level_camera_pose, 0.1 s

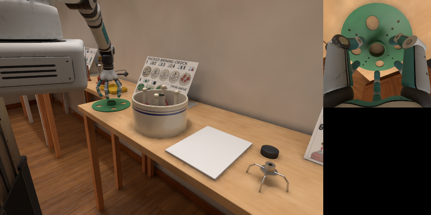R -299 339 1077, 1 100 0, -64 0 -77, 94, tips 0 -55 147, 52 -17 147, 32 45 146, -32 44 146, -52 -17 147. Base. Camera 1269, 1 36 93, 100 -2 0
R425585519501600500436500423094t500500500i500500500m500500500r500500500l500500500 B500500500

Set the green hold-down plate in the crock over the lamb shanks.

R425586519501600500436500423093t500502500i499500500m499499500r501499500l501500500
